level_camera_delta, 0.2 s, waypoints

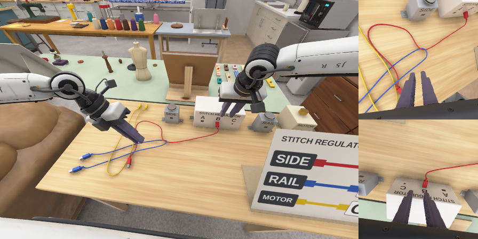R 198 378 372, 3 95 30, -99 0 10, 28. L -154 407 265, 44 90 -2, 87 -43 -23, 15. Base. Head 6 48. Camera 1346, 0 74 67, 100 0 0

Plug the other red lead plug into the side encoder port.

R499498499500499500500 L481516471491489523500 B500500500
